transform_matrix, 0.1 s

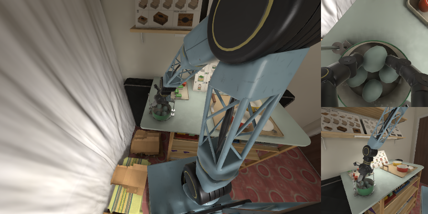R 589 97 81, 34 12 -93, 38 -93 2, 37, tips 0 -31 176, 30 120 160, 0 29 178, -30 120 160. Base. Camera 17 189 697, 66 -12 -74, -18 -98 0
matrix: 0.859 0.379 0.343 0.589 0.359 -0.925 0.123 0.097 0.364 0.018 -0.931 0.081; gripper: 0.037; thumb: 0.000 -0.031 0.176; index: 0.030 0.120 0.160; middle: 0.000 0.029 0.178; ring: -0.030 0.120 0.160
base: 0.000 0.000 0.000

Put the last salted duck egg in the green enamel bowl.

matrix: 0.861 0.375 0.344 0.589 0.357 -0.927 0.118 0.097 0.363 0.021 -0.932 0.064; gripper: 0.022; thumb: 0.000 -0.023 0.174; middle: 0.000 0.017 0.174
